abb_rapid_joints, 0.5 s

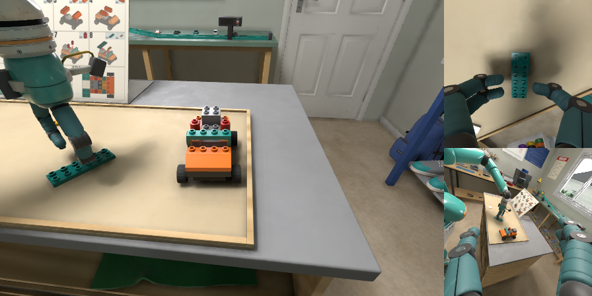R joints 11 56 52 139 124 -74 53, 290 -242 407, 45 86 -23, 84 -33 43, 126, tips 0 -75 146, 12 74 147, -12 74 147. L joints 95 68 -104 105 -88 60 -72, 446 262 38, 0 0 -100, -60 -80 0, 42, tips 0 30 129, 12 -29 131, -12 -29 131. Torso joints 472. Base. Head 5 35. Camera 195 8 240, 81 7 -58, 9 -100 0
T_ROB_R: MoveAbsJ [10.7,56.2,52.4,138.5,123.6,-73.7,52.5], vmax, fine, tool0;
T_ROB_R: g_MoveTo 126.1;
T_ROB_R: Set_thumb [0.0,-74.9,145.6];
T_ROB_R: Set_index [11.5,73.6,146.7];
T_ROB_R: Set_middle [-11.5,73.6,146.7];
T_ROB_L: MoveAbsJ [95.1,68.3,-103.6,105.3,-88.3,59.9,-71.6], vmax, fine, tool0;
T_ROB_L: g_MoveTo 41.6;
T_ROB_L: Set_thumb [0.0,30.0,129.2];
T_ROB_L: Set_index [11.5,-28.7,130.6];
T_ROB_L: Set_middle [-11.5,-28.7,130.6];
Set_torso [472.2];
Set_base [0.0,0.0,0.0];
Set_head [5.1,35.5];

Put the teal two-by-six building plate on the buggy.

T_ROB_L: MoveAbsJ [92.4,66.4,-104.2,104.2,-90.9,57.5,-69.3], vmax, fine, tool0;
T_ROB_L: Set_thumb [0.0,29.9,129.3];
T_ROB_L: Set_index [11.5,-29.0,130.6];
T_ROB_L: Set_middle [-11.5,-28.9,130.6];
Set_base [0.1,0.1,0.0];
